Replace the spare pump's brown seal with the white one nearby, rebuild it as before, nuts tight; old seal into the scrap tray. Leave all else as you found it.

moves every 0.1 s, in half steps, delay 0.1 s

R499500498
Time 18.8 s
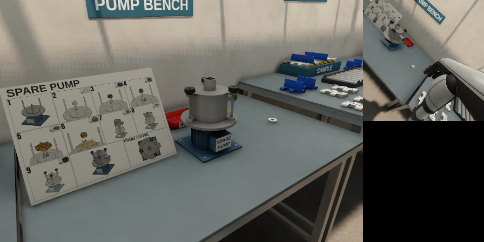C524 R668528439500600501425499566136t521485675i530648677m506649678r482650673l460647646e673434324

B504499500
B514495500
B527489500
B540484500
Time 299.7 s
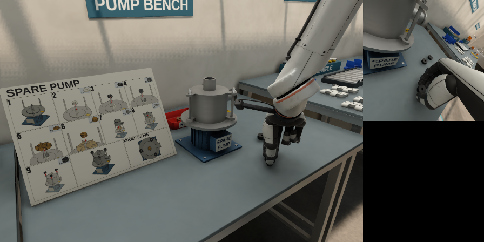C524 R568604409500600500537500593022t522544676i534587678m509587678r486558582l469559574e602446367

Rt501518495r499502498
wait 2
R500492500
R500478500500498500500
R503462501500494500500
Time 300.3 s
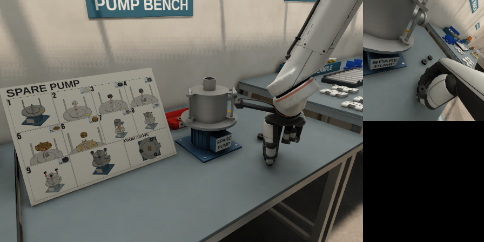C524 R568603409500600500537500593022t521544676i534587678m509587678r485560580l469559573e603446367

R503450501500488500500
R503432501500480500500
R500418500500474500500
R503406501500470500500
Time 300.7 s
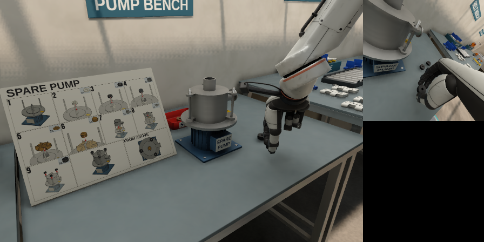C524 R568590409500600500526500597022t521544676i534587678m509587678r485560580l469559572e615440365

R501400502500468500500
R496400504500466500500
R490404507500464500500
R482414513500464500500
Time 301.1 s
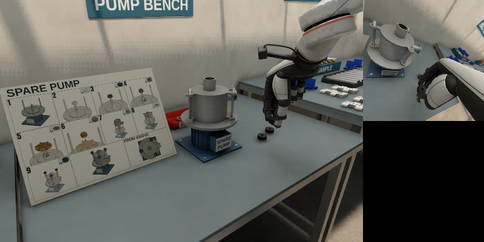C524 R567569409500600500501500600022t521544676i534587678m509587678r485560580l469559572e641433360

R474422520500464500500
R465430524497464499500
R456436529498464501500
R450446534500466500500
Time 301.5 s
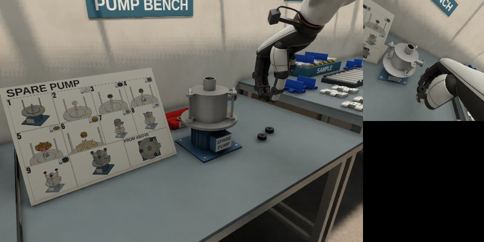C524 R560552414500600499474501596022t521544676i534587678m509587678r485560580l469559572e657434355

R445454537500466500500
R442460540500464500500
R442464540501464502500
R448476535499466503500
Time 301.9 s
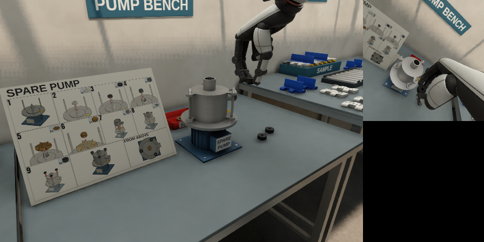C524 R548543422501600500449501586022t521544676i534587678m509587678r485560580l469559572e654434355

R455488531499466503500
R471512523502472504500
R487532511502480504500
R500534500499486503500
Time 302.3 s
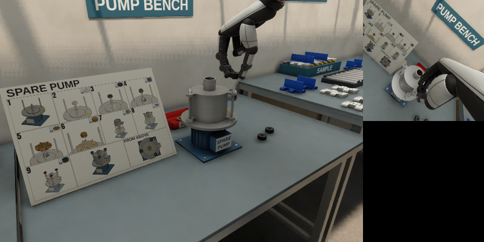C524 R540542428501600500431500572022t521544676i534587678m509587678r485560580l469559572e646433359

R504524498499492503500
R504512498
hold
R502500499
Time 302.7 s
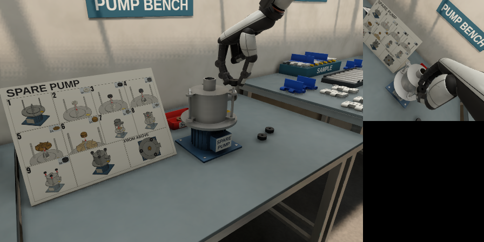C524 R540547428500600500427500568022t521544676i534587678m509587678r485560580l469559572e644433360

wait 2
R502506499i499491498m499490496r500501499
R502514499
R502520499
R500520500
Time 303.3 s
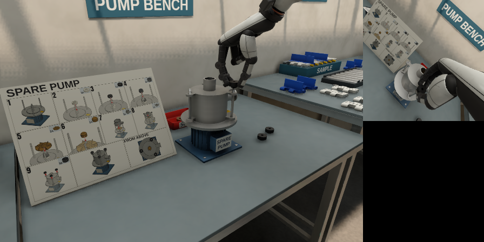C524 R540548427500600500427500568022t521544676i534586678m508587678r486560580l469559572e644433361

R502522499
R502518499
hold
hold
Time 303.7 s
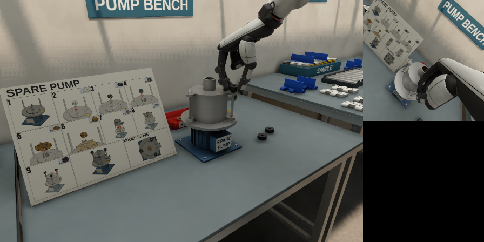C524 R539551428499600500427499568021t520543676i534585678m508587677r486561579l469559572e642433362

R501510497499514498500
R501510497499528498500
R502510499499534498500t504518495m500491496
R502510499499534498500
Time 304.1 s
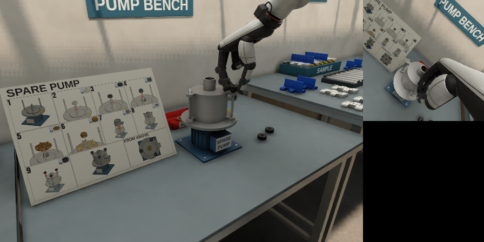C524 R539552428499600500434500575021t519543676i534585678m508587677r486561579l469559572e641433362

R502508499502534499500
R502508499502534499500
R502508499499550498500
R502508499499576498500
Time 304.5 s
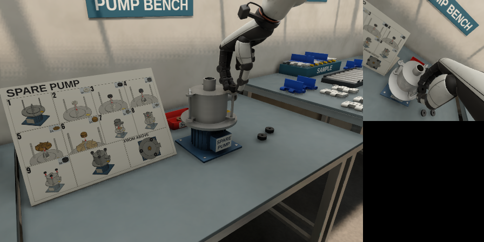C524 R539552428499600500455499589021t520543676i534585678m508587677r486561579l469559572e639434362

R501506497501574497500t502510498i499496499m500495499
R501500497501540497500t500501500i500499500m500499500
R502498499t500499500i500501500m500501500
R502498499499502498500t500498500i500501500m500501499
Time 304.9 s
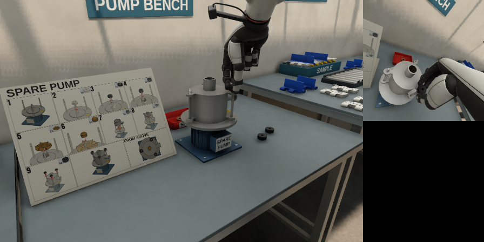C524 R539552428499600500498500600023t520543676i534586678m508588678r486561579l469559572e630435365

Rt500498499i500502499m500502499
Rt500497500i500502500
Rt501493500i500511499m500508500r500498503l500499502
Rt501490501i499515500m500513501r500497509l500499505
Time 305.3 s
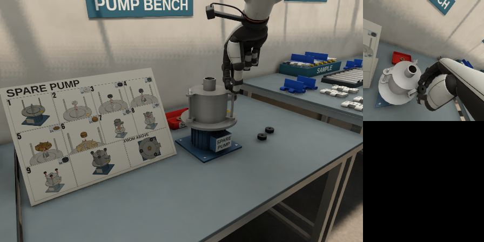C524 R539552427500600500498500600028t520540676i535589678m508590677r486561579l469559572e629435365

Rt501493501i499511500m501510501r500499507l500498505
Rt501497500r500499504l501497508
Rr500500503l501498506
Ri500499500l501499505
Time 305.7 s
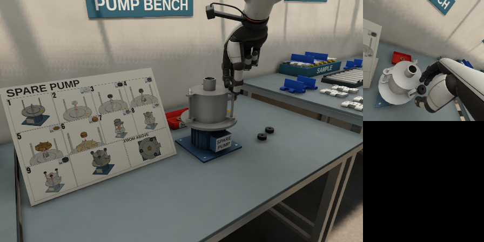C524 R539552427500600500498500600049t521532677i534602678m509602678r486558587l469557578e629435365

R501500506r500500503
R501500520r500500503l501500502
R495500530r500500503
R478500531r500500503
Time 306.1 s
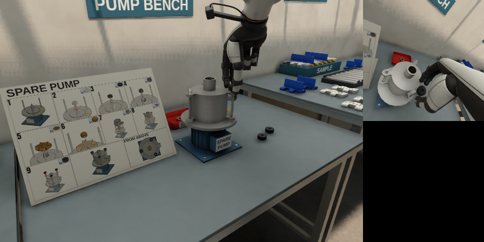C524 R539552429500600500498500600048t521532676i534601678m509602678r486558591l469556583e629435365

R471500535r500499502
R482500545
R505500547t500508500
R530498538t498510499
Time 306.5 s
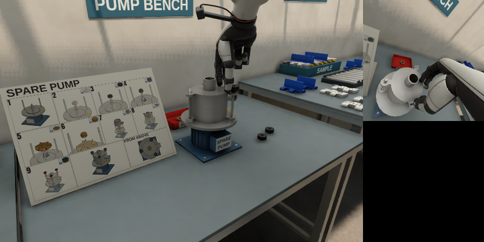C524 R534552436501600499499501600054t523525677i534601678m509602678r486557594l470556584e623437369

R546498520t495508499
R553500498t491505499
R546500475t491498500
R525502456t493493501
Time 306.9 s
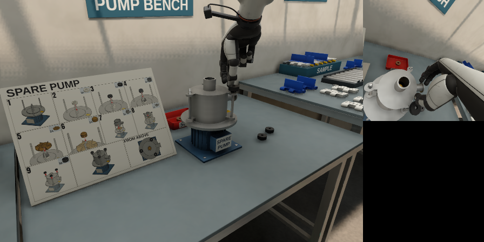C524 R541552442500600499499501600038t525542675i534601678m509602678r486557594l470556584e627436368

R498502452t496490502
R473502460t500487502
R460500478t505487502
R452500502t510492501
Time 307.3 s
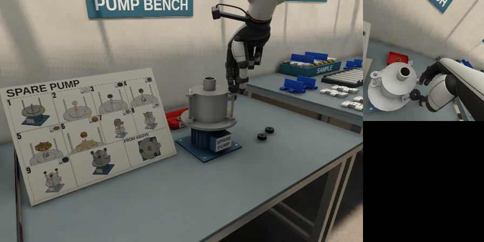C524 R543552433500600500498500600045t511535676i534601678m509602678r486557594l470556584e630435366

R461500524t512499501
R480500541t511505500
R505498545t507509500
R528498538t503511499
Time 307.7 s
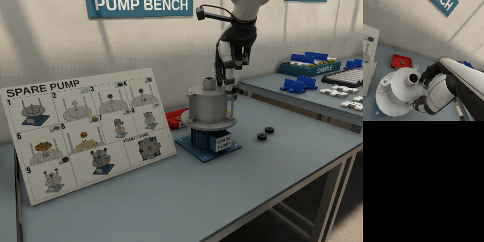C524 R534552436501600500498500600058t523522677i534601678m509602678r486557594l470556584e623437369

R544498521t498511499
R550500497t493508499
R546500475t490502500
R528502457t487494501
